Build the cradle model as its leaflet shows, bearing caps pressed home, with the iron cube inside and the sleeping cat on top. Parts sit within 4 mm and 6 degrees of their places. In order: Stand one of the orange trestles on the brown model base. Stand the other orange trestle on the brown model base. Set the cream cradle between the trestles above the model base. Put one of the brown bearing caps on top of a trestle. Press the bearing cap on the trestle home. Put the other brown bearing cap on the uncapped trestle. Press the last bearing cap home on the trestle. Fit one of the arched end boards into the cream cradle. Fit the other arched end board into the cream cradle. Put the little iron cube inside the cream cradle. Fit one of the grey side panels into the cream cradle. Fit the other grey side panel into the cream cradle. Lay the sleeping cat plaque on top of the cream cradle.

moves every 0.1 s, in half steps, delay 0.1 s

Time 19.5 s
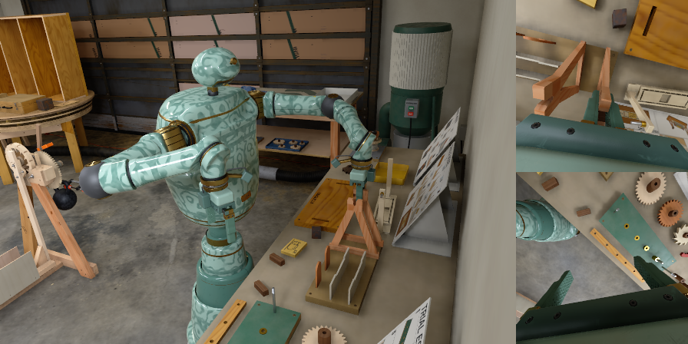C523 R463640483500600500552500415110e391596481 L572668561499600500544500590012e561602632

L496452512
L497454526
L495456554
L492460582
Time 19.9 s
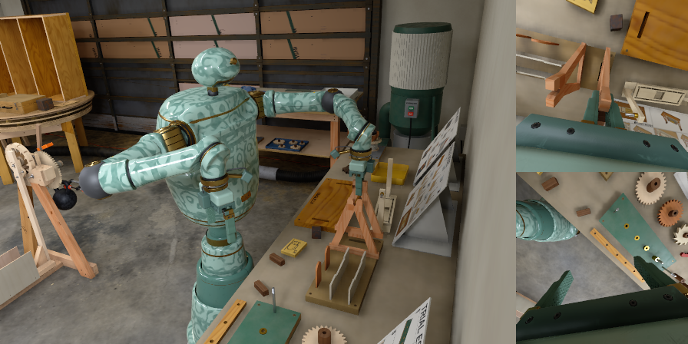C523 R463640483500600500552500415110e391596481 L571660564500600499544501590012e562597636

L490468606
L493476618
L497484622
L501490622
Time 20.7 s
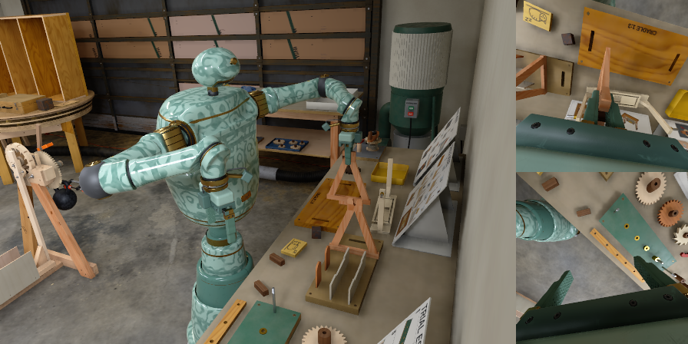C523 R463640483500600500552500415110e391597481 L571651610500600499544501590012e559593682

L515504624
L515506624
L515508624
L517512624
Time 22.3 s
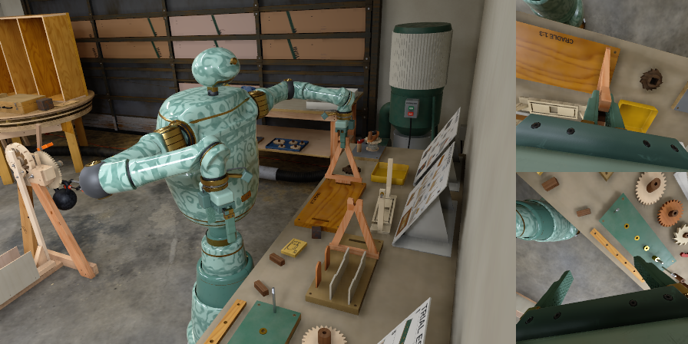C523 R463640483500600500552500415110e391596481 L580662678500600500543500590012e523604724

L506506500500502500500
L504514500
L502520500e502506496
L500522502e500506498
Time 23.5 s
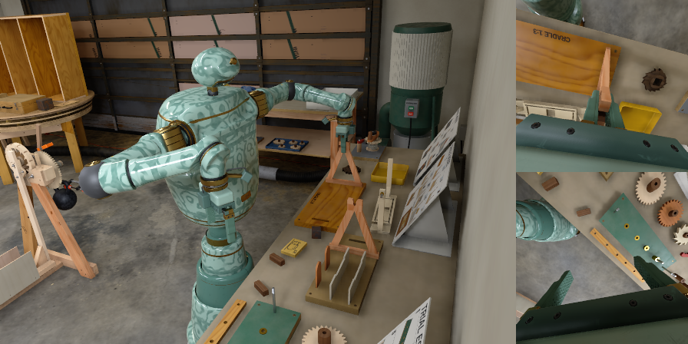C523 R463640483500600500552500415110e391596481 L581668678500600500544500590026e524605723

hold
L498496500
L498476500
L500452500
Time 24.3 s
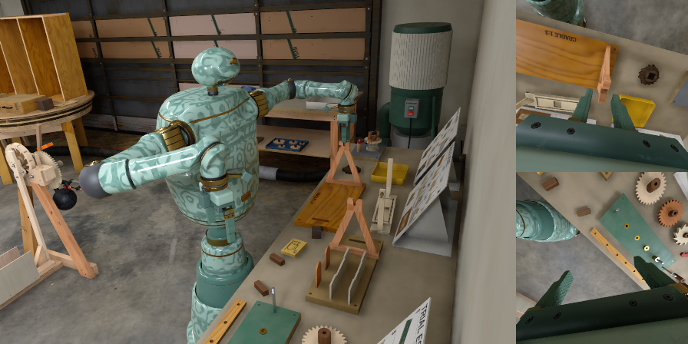C523 R463640483500600500552500415110e391596481 L582652676500600500544500590034e525603723

L494448404
L487458384
L483472376
Re500502500 L479480370500500500504e568472430
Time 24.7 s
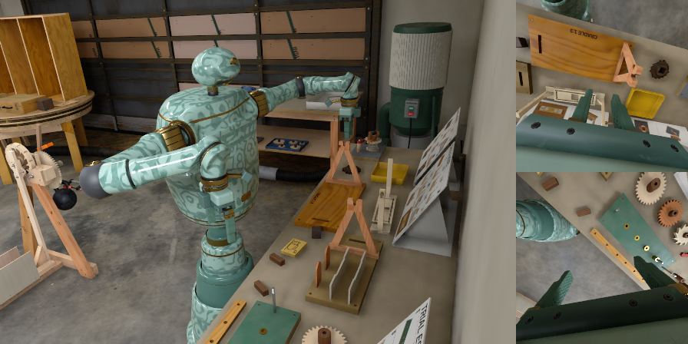C523 R463640483500600500552500415110e391596481 L581642655500600500544500590034e537600715

L477486373
L479490372
L479498370
L479502370
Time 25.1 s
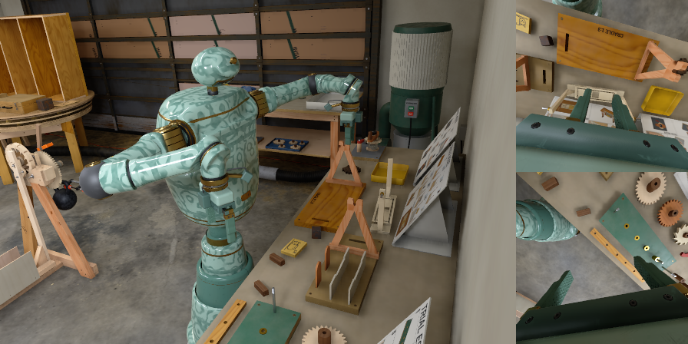C523 R463640483500600500552500415110e391597481 L576640628500600501544499590038e551594698

L479506372
L479510372
L479514372
L481516372
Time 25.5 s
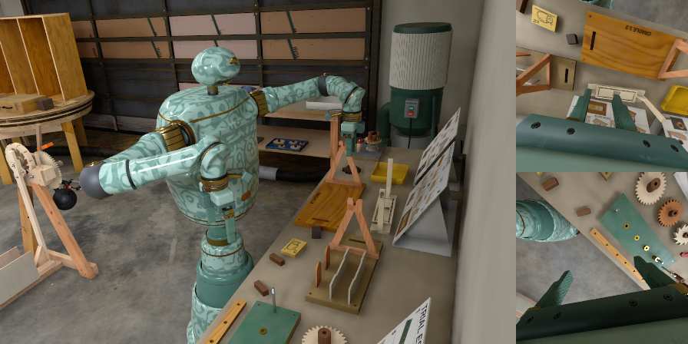C523 R463640483500600500552500415110e391597481 L571641601500600501544499590038e561591675

L483518372
L483522374
L485524374498498498500
L485524374
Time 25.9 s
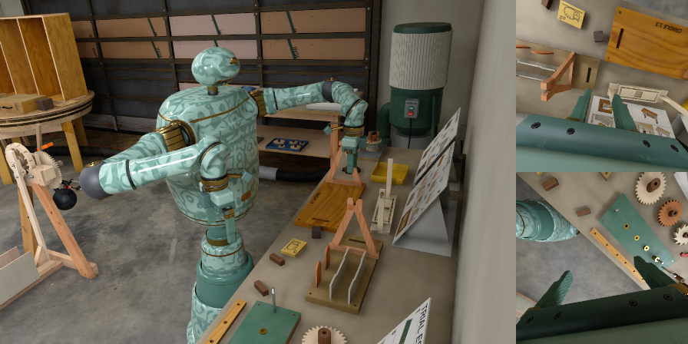C523 R463640483500600500552500415110e391597481 L568645574499600501544499590038e563591649

L485524380
L487522392
L492518416
L497512442
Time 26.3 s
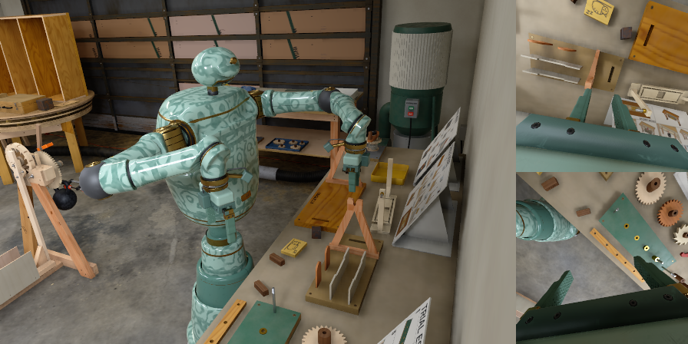C523 R463640483500600500552500415110e391597481 L564650550499600501543499590038e557594624

L499506472
hold
hold
hold
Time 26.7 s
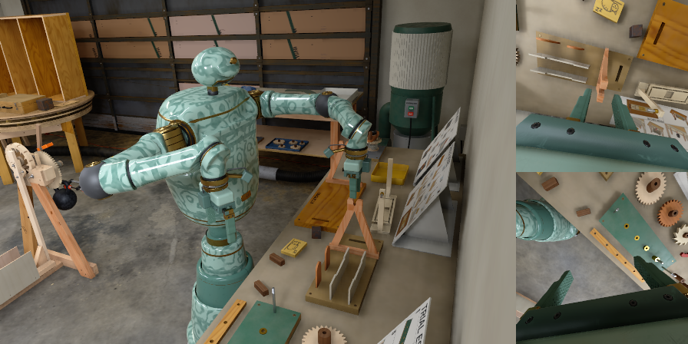C523 R463640483500600500552500415110e391597481 L564652545500600500543500590038e554595616

hold
L500516500
L500534500500502502500
L500554500
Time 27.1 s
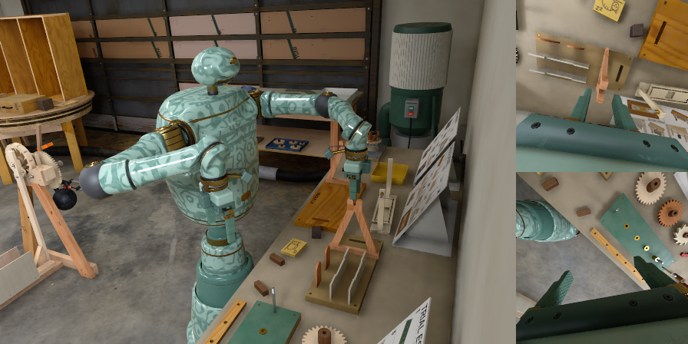C523 R463640483500600500552500415110e391597481 L564654545500600500543500590038e554596616

L500562500
L500556500
L500542500
L500524502
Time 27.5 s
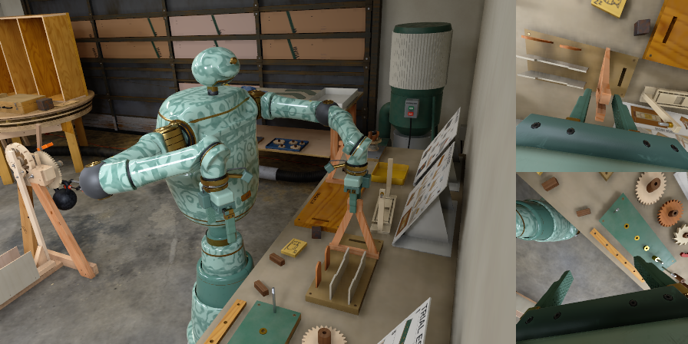C523 R463640483500600500552500415110e391597481 L564666544499600500544500590038e554603616

L500512502498500500462
hold
hold
hold
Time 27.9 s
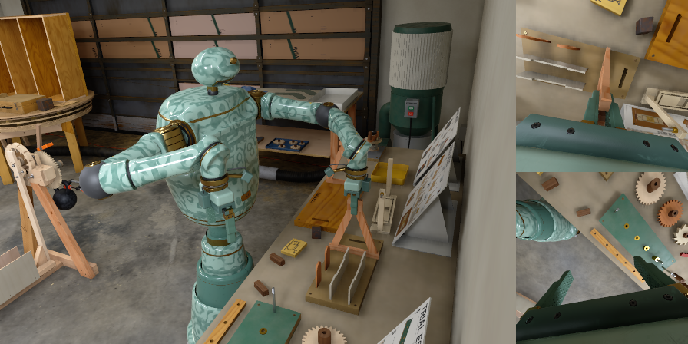C523 R463640483500600500552500415110e391597481 L564668545499600500544501590012e554605616

L498496500
L498476500
L498454502
L492444514500500500500
L485446534
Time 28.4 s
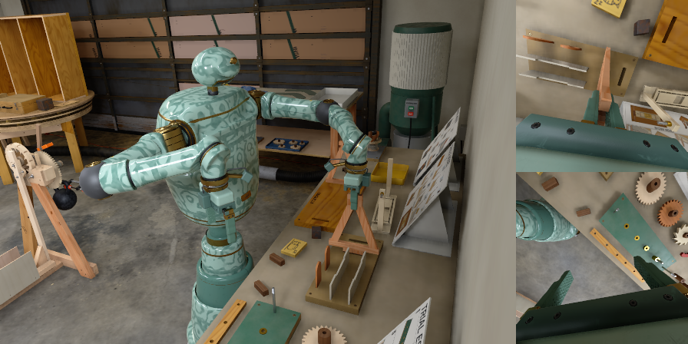C523 R463640483500600500552500415110e391597481 L564662545499600500544501590012e554603616

L474456567
L460468595500498500500
L455486615
L451502623
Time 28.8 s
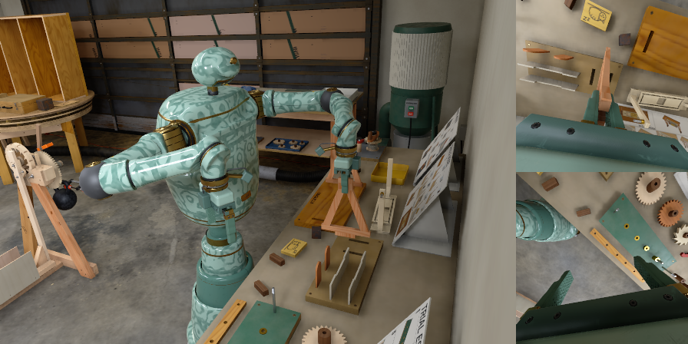C523 R463640483500600500552500415110e391597481 L557654560500600499543501590012e560596630

L451520625
L455526623
L461530619
L465528609
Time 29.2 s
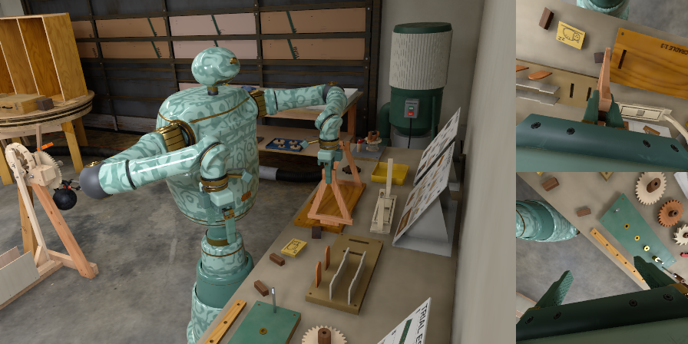C523 R463640483500600500552500415110e391597481 L548658585501600499543501590012e564595653

L472520587
L481514560
L491508530
L496502510502500500500
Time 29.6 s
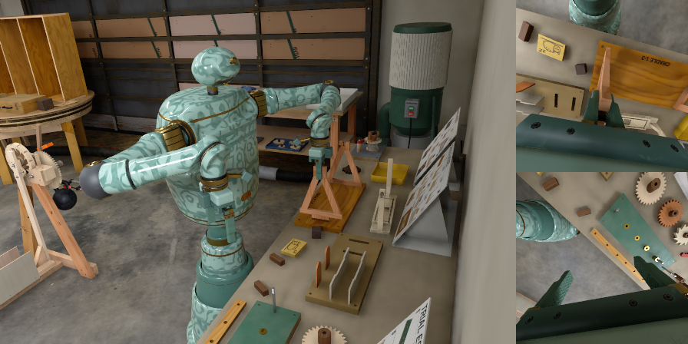C523 R463640483500600500552500415110e391597481 L543662601500600499543501590012e563597670

hold
hold
L500504502
L502512504500502502500
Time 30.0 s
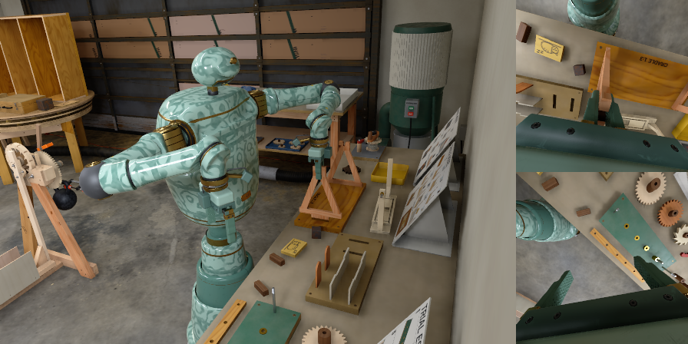C523 R463640483500600500552500415110e391597481 L543662602500600500543500590012e562597671

L502518504
L502522502
L500522500
L500522500
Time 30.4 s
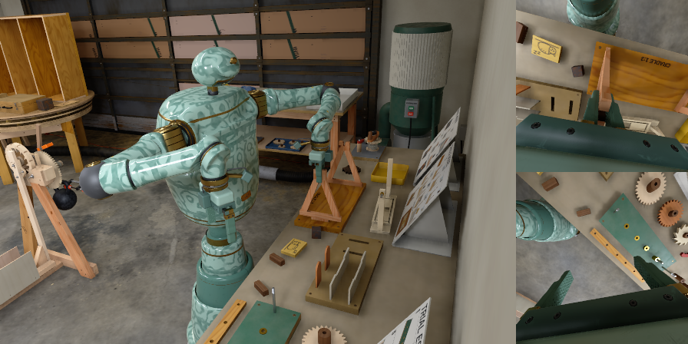C523 R463640483500600500552500415110e391597481 L543666602499600500544500590012e562599671

L498512500
hold
hold
L500504502500500500522
hold
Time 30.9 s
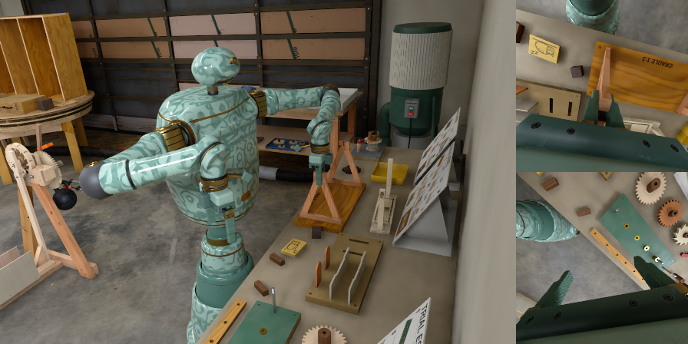C523 R463640483500600500552500415110e391597481 L543668602499600500544500590012e563601671

hold
hold
L498486500
L498468500
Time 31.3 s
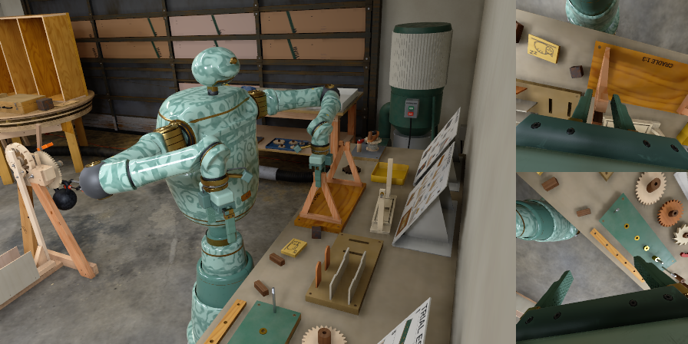C523 R463640483500600500552500415110e391597481 L543669602499600500544500590034e563601671

L506460496
L522466489500502500500
L544484481500508500500
L567506472500518500500
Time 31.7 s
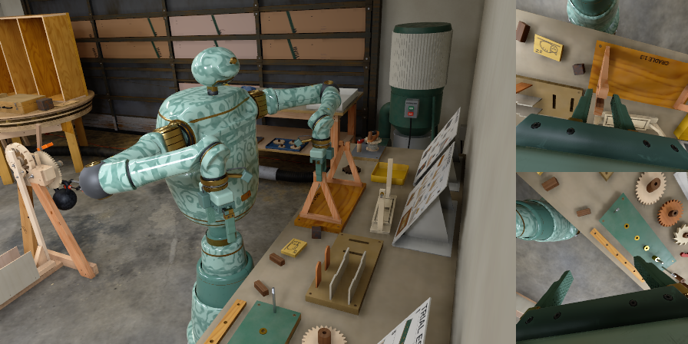C523 R463640483500600500552500415110e391597481 L545662601500600500545500589034e562597671

L591524476500532500500
L610536487500548498500
L616546505500560498540
L613554523500568498540
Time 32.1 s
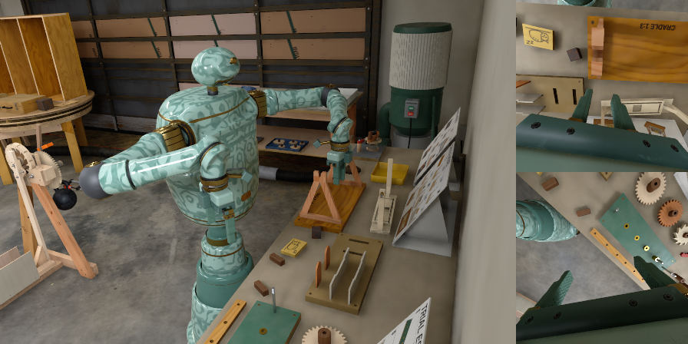C523 R463640483500600500552500415110e391597481 L563666596499600500564500577034e563602668

L609558537500572498540
L605558544500574498540
L599556548500574498540
L593556550500576498540
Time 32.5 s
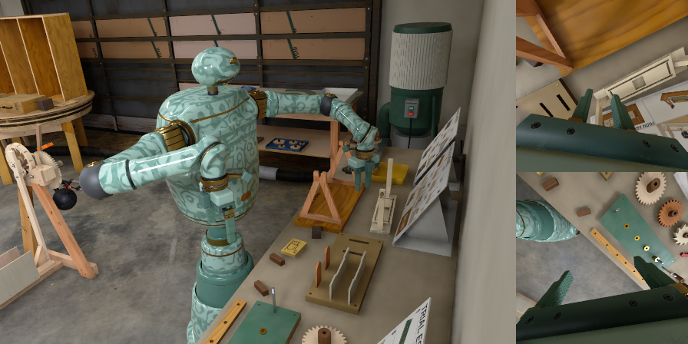C523 R463640483500600500552500415110e391597481 L586678603499600500593501537034e562611669

L583550548500574496531
L573544544498570496500
L559536539500560498500
L541526527500544498500
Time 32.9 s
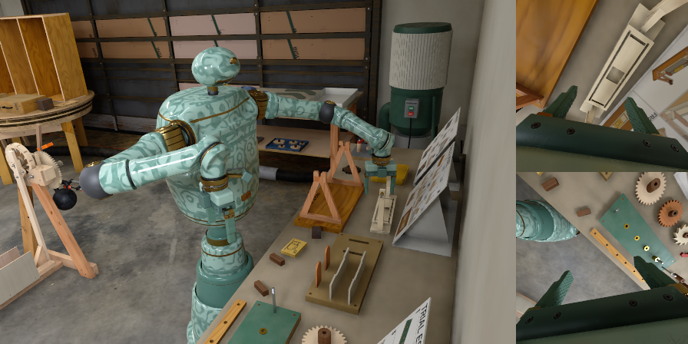C523 R463640483500600500552500415110e391597481 L604688612499600500599501484085e561618668

L524514515500526498500
L510504508500510498500
hold
hold
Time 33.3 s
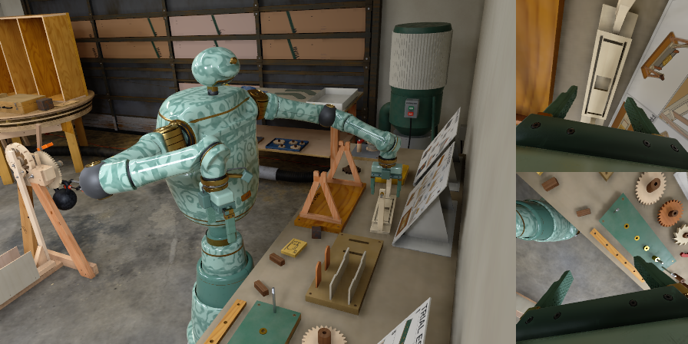C523 R463640483500600500552500415110e391597481 L610692616499600500593500464085e561621667

L500500500
hold
hold
hold
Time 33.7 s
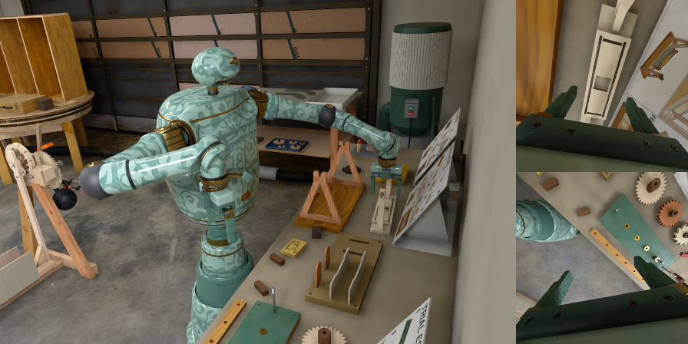C523 R463640483500600500552500415110e391597481 L610692616500600500593500464085e561621667

hold
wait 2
L500518500500502500500
L498542500
L498564500
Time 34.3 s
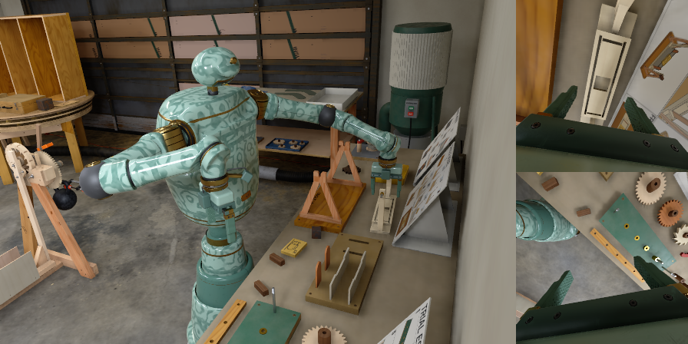C523 R463640483500600500552500415110e391597481 L610693616500600500593500463085e561622666

L500574498
L500566500
L500548500
L500526500
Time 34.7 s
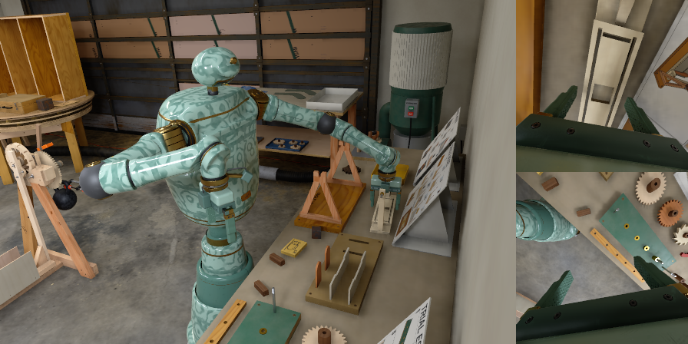C523 R463640483500600500552500415110e391597481 L610708616499600500593501463085e559629661

L500512500500500500460
L500504502500500500460
L500502500500500500460
L500502500500500500490
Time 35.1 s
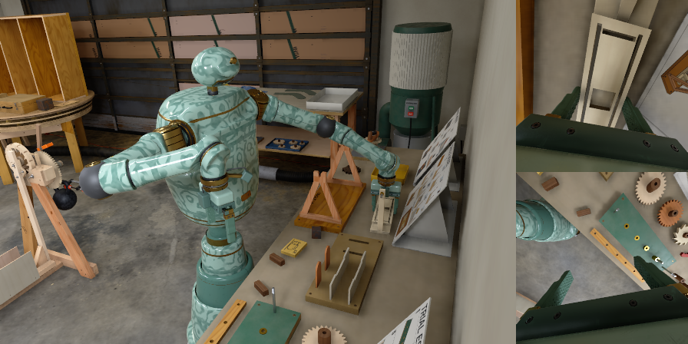C523 R463640483500600500552500415110e391597481 L610711616500600500593500463071e558630659

L500498500500500500490
L498480502500500500490
L498462502500498500500
L496458502500490500500
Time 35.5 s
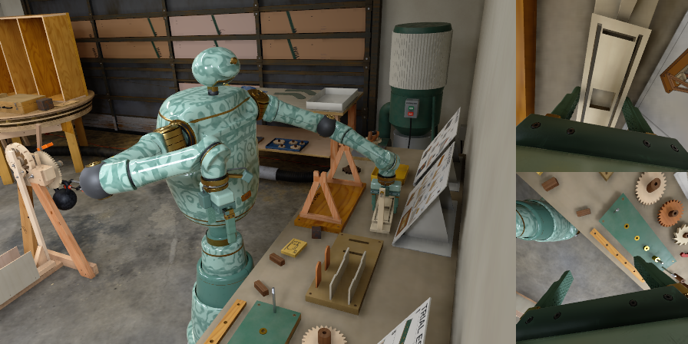C523 R463640483500600500552500415110e391597481 L610709616500600500593500463072e558630660

L488466504500480500500
L472466513498468500500
L453458525498458500500
L427448536500456502500e492460590
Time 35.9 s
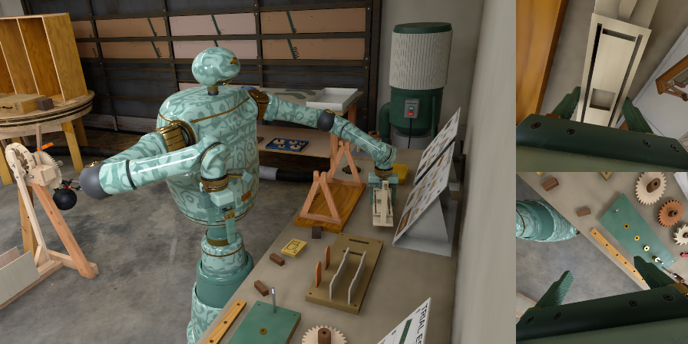C523 R463640482500600500552500415110e391597481 L606702618500600500598500481072e559626667

L407442542500460502500e484454596
L395452548500468502500e474460597
L391464551500476502500e466466589
L389484557500486502500
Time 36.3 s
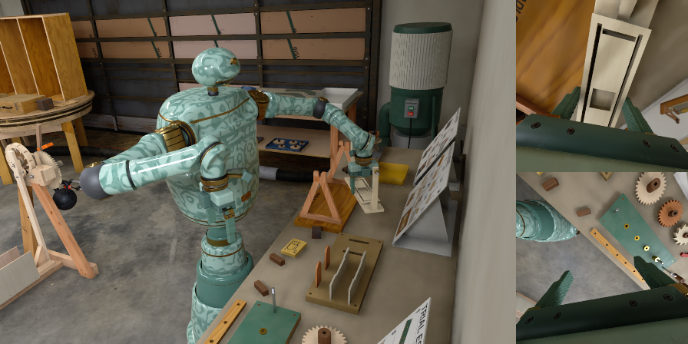C523 R463640483500600500552500415110e391597481 L587692627501600500600499508072e556618687

L391498557500498502500
L401506552500520504500
L423506542500538502500
L455504525502544502500
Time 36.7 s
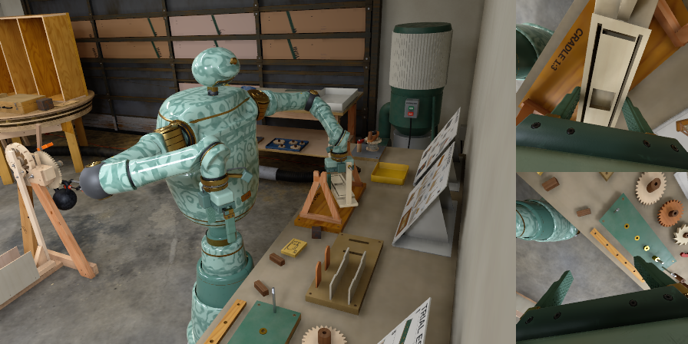C523 R463640483500600500552500415110e391597481 L566691638501600499600499503072e547613703

L478502513502540502500
L494498502500532500500
L498498500500526500500
L498498500500524500500
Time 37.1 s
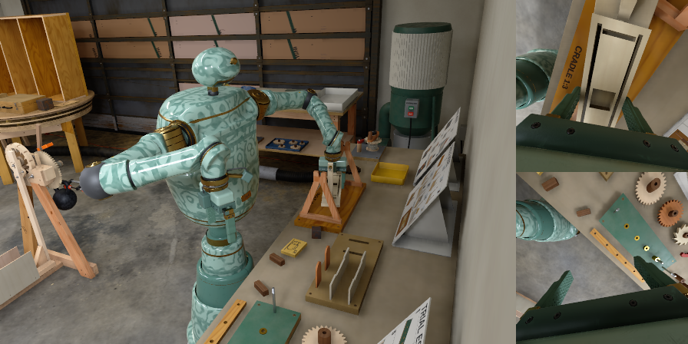C523 R463640483500600500552500415110e391597481 L562692640500600500597500475072e544612706

L498496500500522500500
L500496500500522500500
L500496500500518500500
L500498500500510500500
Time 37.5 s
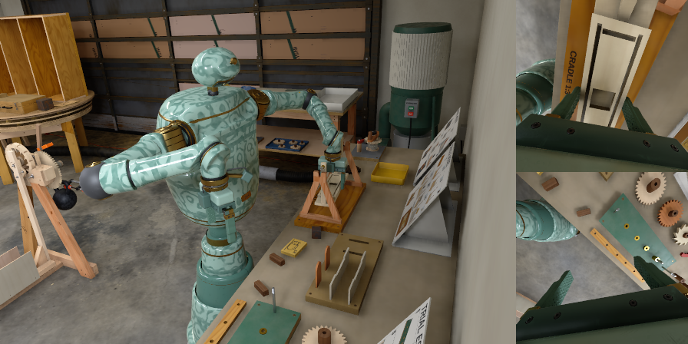C523 R463640483500600500552500415110e391597481 L562692640500600500591500459072e544612706

hold
hold
hold
L500502502500502500500
L500506502502504500500
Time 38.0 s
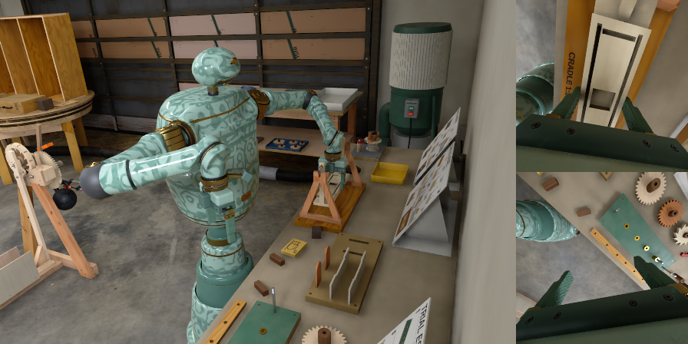C523 R463640483500600500552500415110e391597481 L562692640500600500590500457072e544612706

L500512500
L500516500500500498500
L500518500
L498518500
